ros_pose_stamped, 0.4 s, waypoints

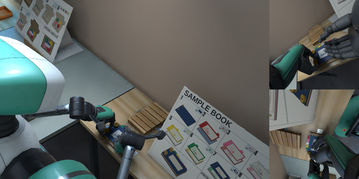R 477 55 63, 48 84 -27, -13 -24 -96, 17, tips 15 31 125, 21 63 125, 4 63 125, -12 63 121, -28 65 110. L 444 130 37, 4 -1 -100, -100 -4 -4, 13, tips 15 -28 124, 15 -67 126, 7 -45 64, -10 -42 57, -22 -41 51. Base. Camera -54 -510 1000, 52 52 -68, 73 -68 4
right_pose: {position: {x: 0.4774, y: 0.0554, z: 0.0635}, orientation: {x: -0.771, y: 0.201, z: -0.156, w: 0.584}}
right_gripper: {position: 0.0167}
right_thumb: {thumb_x: 0.0151, thumb_y: 0.0312, thumb_z: 0.1246}
right_index: {index_x: 0.0207, index_y: 0.0628, index_z: 0.1252}
right_middle: {middle_x: 0.0042, middle_y: 0.0630, middle_z: 0.1254}
right_ring: {ring_x: -0.0121, ring_y: 0.0633, ring_z: 0.1214}
right_little: {little_x: -0.0278, little_y: 0.0649, little_z: 0.1097}
left_pose: {position: {x: 0.4441, y: 0.1302, z: 0.0367}, orientation: {x: -0.722, y: 0.691, z: -0.017, w: 0.011}}
left_gripper: {position: 0.0131}
left_thumb: {thumb_x: 0.0147, thumb_y: -0.0279, thumb_z: 0.1239}
left_index: {index_x: 0.0150, index_y: -0.0672, index_z: 0.1261}
left_middle: {middle_x: 0.0068, middle_y: -0.0449, middle_z: 0.0636}
left_ring: {ring_x: -0.0098, ring_y: -0.0416, ring_z: 0.0569}
left_little: {little_x: -0.0222, little_y: -0.0407, little_z: 0.0512}
base: {forward: 0.0000, left: 0.0000, turn_left: 0.000}

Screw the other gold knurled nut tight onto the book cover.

right_pose: {position: {x: 0.4777, y: 0.0555, z: 0.0614}, orientation: {x: -0.769, y: 0.201, z: -0.157, w: 0.586}}
right_gripper: {position: 0.0184}
right_thumb: {thumb_x: 0.0151, thumb_y: 0.0313, thumb_z: 0.1246}
right_index: {index_x: 0.0207, index_y: 0.0629, index_z: 0.1252}
right_middle: {middle_x: 0.0032, middle_y: 0.0659, middle_z: 0.1264}
right_ring: {ring_x: -0.0121, ring_y: 0.0628, ring_z: 0.1214}
right_little: {little_x: -0.0277, little_y: 0.0650, little_z: 0.1096}
left_pose: {position: {x: 0.4459, y: 0.1308, z: 0.0376}, orientation: {x: -0.943, y: 0.331, z: -0.009, w: 0.021}}
left_gripper: {position: 0.0047}
left_thumb: {thumb_x: 0.0147, thumb_y: -0.0324, thumb_z: 0.1249}
left_index: {index_x: 0.0151, index_y: -0.0621, index_z: 0.1256}
left_middle: {middle_x: 0.0058, middle_y: -0.0439, middle_z: 0.0746}
left_ring: {ring_x: -0.0098, ring_y: -0.0406, ring_z: 0.0659}
left_little: {little_x: -0.0212, little_y: -0.0387, little_z: 0.0592}
base: {forward: 0.0000, left: 0.0001, turn_left: 0.000}
